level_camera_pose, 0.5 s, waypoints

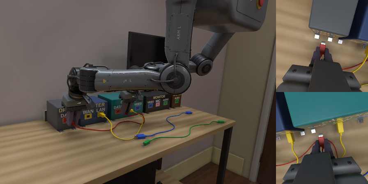R -47 288 954, -22 94 27, 77 0 64, 18. L -257 291 775, -23 94 25, 73 0 68, 18. Base. Camera 347, 1 19 98, 100 -6 0
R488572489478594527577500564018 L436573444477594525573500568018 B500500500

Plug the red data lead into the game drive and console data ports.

R487573489478594526576500566000 L436573444477594525575500566000
